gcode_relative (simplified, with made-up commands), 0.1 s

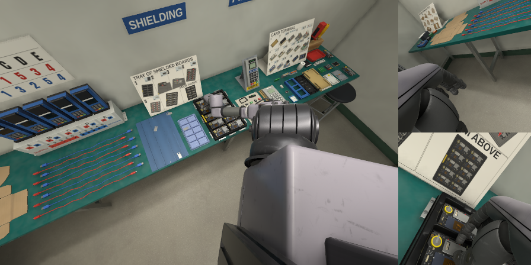R 266 -655 22, -1 1 -100, 49 -87 -1, 2, tips 16 34 124, 21 58 125, 5 43 73, -11 40 65, -27 38 59. L 299 360 194, 0 0 -100, -100 0 0, 96, tips 15 12 123, 26 -105 124, 5 -106 125, -16 -106 122, -40 -102 103. Base. Head -76 66. Camera 174 -58 899, 10 -40 -91, -97 -24 0

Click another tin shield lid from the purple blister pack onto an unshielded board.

T1 G91 G1 X-3.2 Y-2.0 Z5.1 A0.0 B0.0 C0.0 S6.6
T1 M100 (index) -0.6 1.3 -0.2
